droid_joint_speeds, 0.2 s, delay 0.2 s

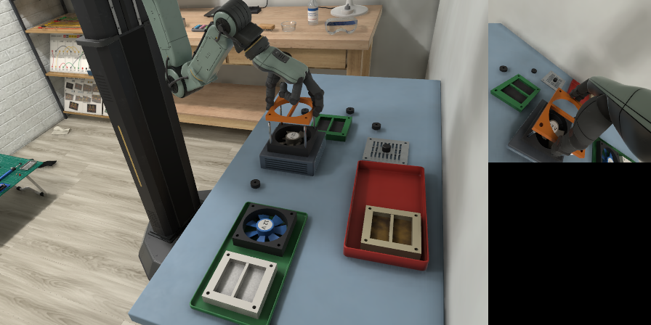R joints 16 2 133 15 -99 -17, 512 -55 162, 2 0 -100, 99 13 2, 107, tips 19 -4 149, 31 122 150, 8 121 150, -13 50 68. Torso joints 684. Camera 876 -818 623, -46 66 -60, 86 50 -12

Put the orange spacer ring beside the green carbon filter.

[-0.57, 0.05, -0.05, -0.35, 0.07, 0.39, 0.21, 0.000, 0.000, 0.000, 0.000, 0.000, 0.000, 0.000, 0.000, 0.000, 0.000, 0.000, 0.000, 0.000]
